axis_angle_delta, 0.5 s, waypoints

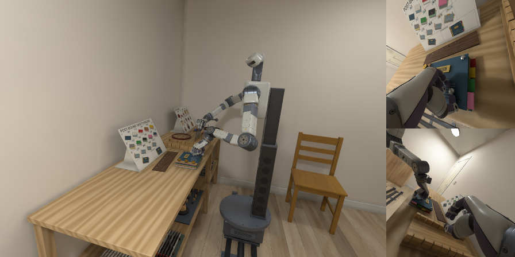R 480 -38 161, 12 64 -76, 13 75 65, 14, tips 15 32 124, 24 62 125, 7 61 125, -10 40 66, -21 39 59. L 401 281 30, 0 0 -100, -82 -58 0, 11, tips 17 -28 106, 17 -65 108, 6 -44 74, -10 -40 66, -21 -39 60. Base. Camera 41 1583 590, 29 -93 -25, -95 -31 5

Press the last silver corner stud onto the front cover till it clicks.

right position: 0.0 0.0 0.0; gripper: 1.4; thumb: 0.0 0.0 0.0; middle: 0.0 0.0 0.0; ring: 0.0 0.0 0.0; little: 0.0 0.0 0.0
left position: 0.0 0.0 0.0; gripper: 0.2; thumb: 0.1 -0.5 0.0; index: 0.1 0.9 0.0; middle: 0.0 0.0 -0.1; ring: 0.0 0.0 0.0; little: 0.0 0.0 0.0
base: 0.0 0.0 0.0
